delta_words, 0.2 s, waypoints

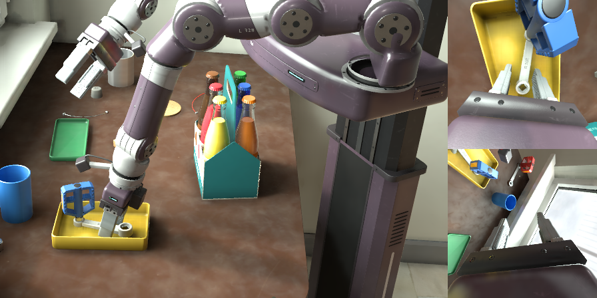R -271 673 1345, -55 62 -56, -27 -77 -58, 60. L -180 929 1214, -25 97 7, 28 0 96, 44. Base. Camera 951, 3 52 86, 100 -6 0

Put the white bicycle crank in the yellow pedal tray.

R right 0 L right 4 up 15 near 2 B500500500
